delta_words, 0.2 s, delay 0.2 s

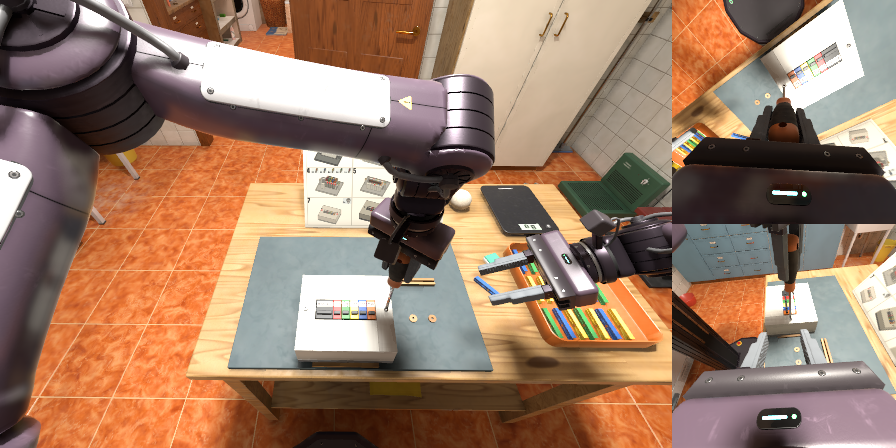R 263 418 244, -86 51 2, 2 -1 100, 46. L 106 405 266, 0 100 0, -79 0 62, 33. Base. Camera 651, 0 74 67, 100 0 0

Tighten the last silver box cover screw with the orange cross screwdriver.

R right 0 L left 1 up 1 away 1 ccw 6 close 32 B500500500
